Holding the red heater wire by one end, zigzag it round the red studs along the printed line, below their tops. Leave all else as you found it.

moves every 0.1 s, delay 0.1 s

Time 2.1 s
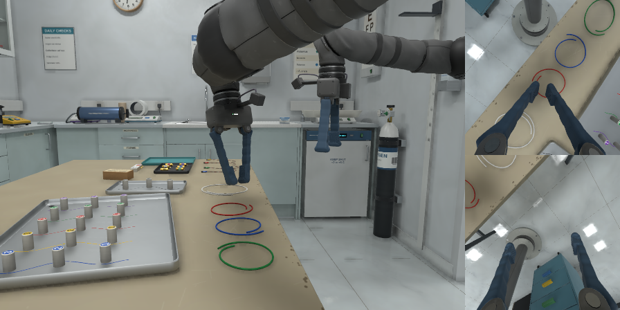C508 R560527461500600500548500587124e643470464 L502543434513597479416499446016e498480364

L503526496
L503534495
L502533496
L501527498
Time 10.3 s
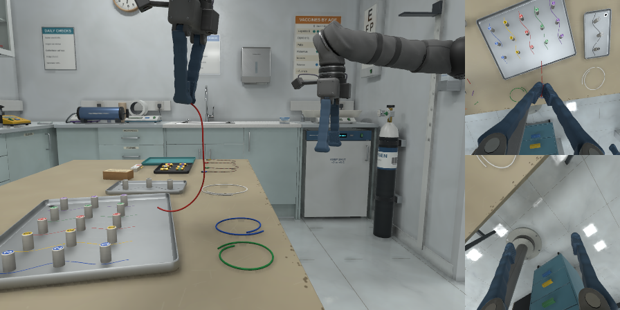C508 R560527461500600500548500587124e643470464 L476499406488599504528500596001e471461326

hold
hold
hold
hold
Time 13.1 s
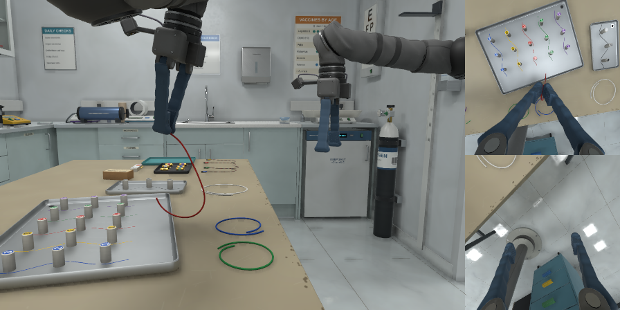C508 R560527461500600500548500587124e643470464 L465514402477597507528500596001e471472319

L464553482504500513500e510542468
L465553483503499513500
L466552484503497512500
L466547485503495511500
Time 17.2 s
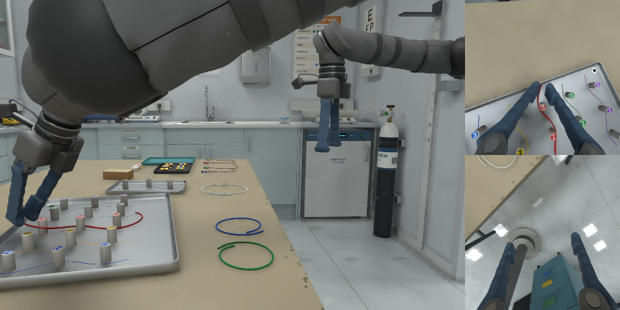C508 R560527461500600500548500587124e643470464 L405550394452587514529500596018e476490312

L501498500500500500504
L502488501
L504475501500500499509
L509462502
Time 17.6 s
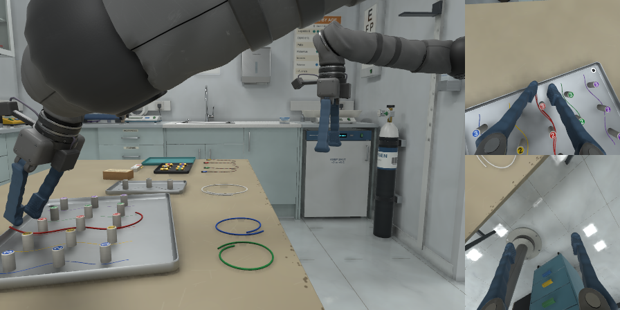C508 R560527461500600500548500587124e643470464 L405548394452587514529500596027e476490311

L516455502500500497514
L526452504498500494500
L535454505497500490516
L543456505496500486500
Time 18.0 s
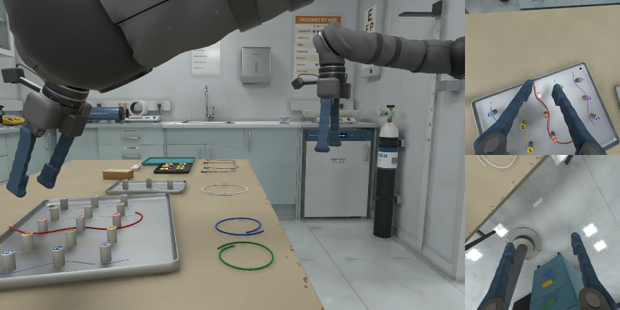C508 R560527461500600500548500587124e643470464 L411534395456589514529500596050e474485310

L548459505495500484510
L545466505495500484500
L538474505495500486500
L525484503
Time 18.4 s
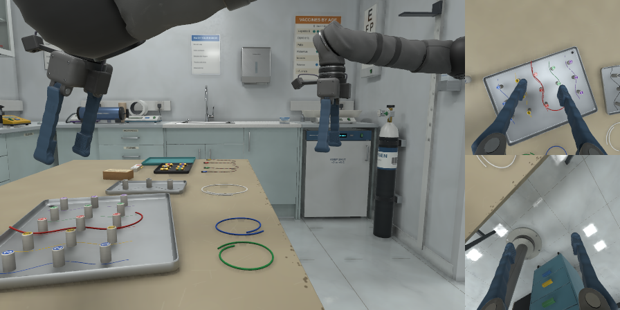C508 R560527461500600500549500587124e643470464 L426521397470595509529499596070e472480313

hold
hold
hold
L501500500
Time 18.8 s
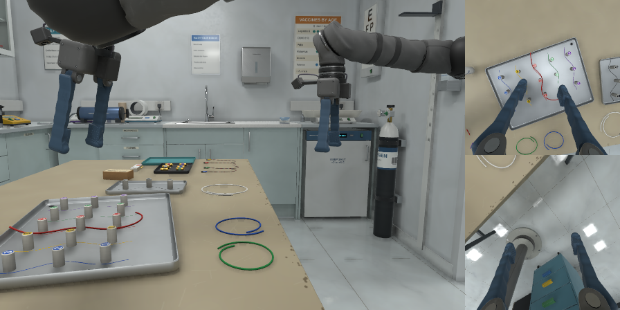C508 R560527461500600500548500587124e643470464 L430518397475597507528500596070e472477316

hold
hold
hold
hold
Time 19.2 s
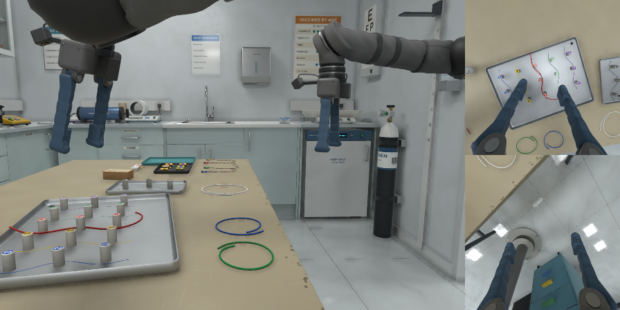C508 R560527461500600500548500587124e643470464 L430518397476597507528500596070e472477316

hold
hold
hold
hold
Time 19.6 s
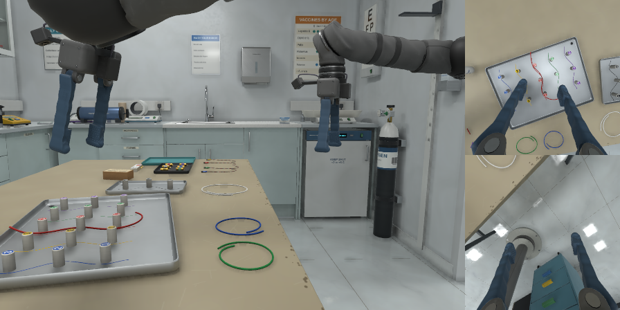C508 R560527461500600500548500587124e643470464 L430518397476597507528500596070e472477316

done
